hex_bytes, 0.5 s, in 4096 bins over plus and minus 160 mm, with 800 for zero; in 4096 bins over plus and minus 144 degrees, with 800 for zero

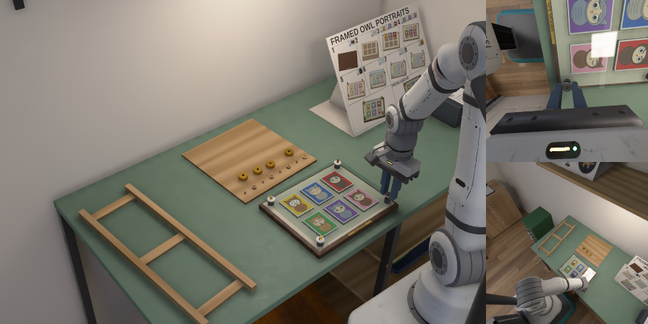R 369 978 1098, 0 100 0, -62 0 78, 19. Base. Camera 1032, 0 63 78, 100 0 0

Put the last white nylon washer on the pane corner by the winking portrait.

7FF7FF838800800800B10800800800
